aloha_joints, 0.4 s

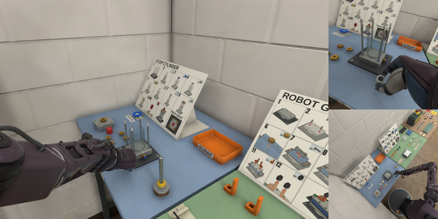R joints 72 73 -113 118 16 -21 101, 415 -193 886, -1 47 -88, 100 3 0, 8, tips 13 24 105, 13 52 105, 6 38 53, -9 36 47, -18 35 43. Torso joints 723. Base. Camera 279 -690 1328, 47 77 -44, 85 -52 -1
[1.249, 1.272, -1.978, 2.066, 0.284, -0.358, 1.758, 0.10, 0.013, 0.024, 0.105, 0.013, 0.052, 0.105, 0.006, 0.038, 0.053, -0.009, 0.036, 0.047, -0.018, 0.035, 0.043, 0.723, 0.000, 0.000, 0.000]

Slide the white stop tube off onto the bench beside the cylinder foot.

[1.156, 1.244, -1.933, 2.018, 0.165, -0.343, 1.848, 0.00, 0.013, 0.034, 0.102, 0.014, 0.043, 0.102, 0.006, 0.038, 0.053, -0.009, 0.036, 0.047, -0.018, 0.035, 0.043, 0.724, 0.000, 0.000, 0.000]
